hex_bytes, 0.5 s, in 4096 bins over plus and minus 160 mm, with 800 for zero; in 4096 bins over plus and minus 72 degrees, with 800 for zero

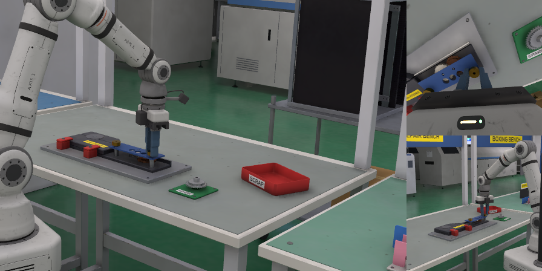R -117 523 1798, 0 100 0, 46 0 -89, 23. Camera 592, 1 25 97, 100 -5 0

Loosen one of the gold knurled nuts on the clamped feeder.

8007FF8018018048AAA75
